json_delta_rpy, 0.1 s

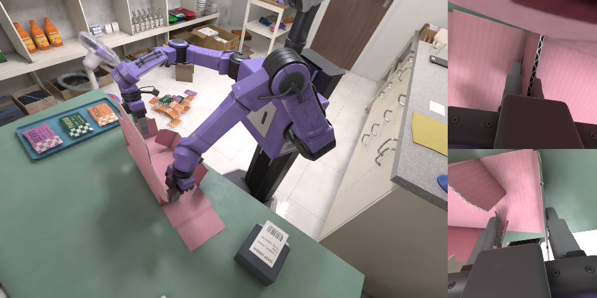R 531 -175 878, -5 33 -94, 16 -93 -33, 60. L 503 132 818, 27 7 -96, 26 -96 0, 6. Base. Camera 598 494 1502, -39 -54 -74, -88 46 14

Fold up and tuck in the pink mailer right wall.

{"right": {"position": {"x": 1.1, "y": -7.4, "z": -9.1}, "rotation": {"roll": -0.7, "pitch": 0.0, "yaw": 0.0}}, "left": {"grip": 0.00}}
